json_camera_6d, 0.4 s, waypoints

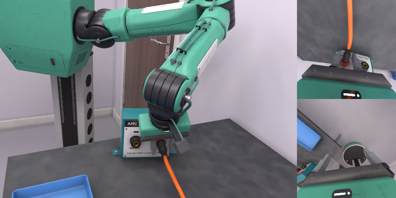R -415 -42 466, -8 90 43, -97 -17 16, 110. L 35 127 607, 0 69 72, -99 10 -9, 36. Base. Camera 430, 8 -90 -43
{"right": {"position": [-0.415, -0.042, 0.466], "rotation": [-0.212, 0.403, -0.890, -0.974, -0.165, 0.157], "gripper": 0.110}, "left": {"position": [0.035, 0.127, 0.607], "rotation": [0.138, 0.717, -0.684, -0.990, 0.102, -0.093], "gripper": 0.036}, "base": [0.000, 0.000, 0.000]}

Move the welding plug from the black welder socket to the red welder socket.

{"right": {"position": [-0.416, -0.042, 0.466], "rotation": [-0.212, 0.402, -0.891, -0.974, -0.164, 0.157], "gripper": 0.110}, "left": {"position": [0.035, 0.126, 0.607], "rotation": [0.278, 0.676, -0.683, -0.872, 0.476, 0.116], "gripper": 0.036}, "base": [0.000, 0.000, 0.000]}
